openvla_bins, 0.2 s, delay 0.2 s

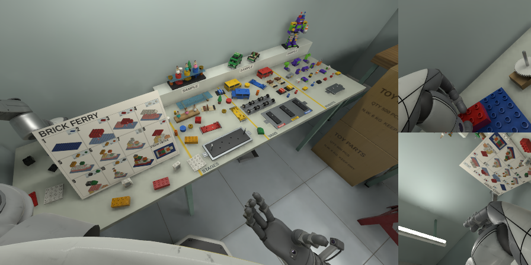R 166 164 337, -25 -72 -65, -75 -28 60, 104, tips 9 -10 133, 25 112 135, 7 113 135, -11 113 131. L -601 16 830, 0 59 81, 32 76 -56, 6, tips 17 -35 122, 19 -66 123, 7 -47 73, -11 -45 65. Base. Camera 702, 0 -61 -80

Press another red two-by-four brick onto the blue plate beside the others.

128 128 128 128 128 128 255 128 128 128 128 128 128 128 128 128 128 128 128 128 131 132 128 128 128 0 128 127 128 128 129 128 128 127 127 128 127 128 128 128 128
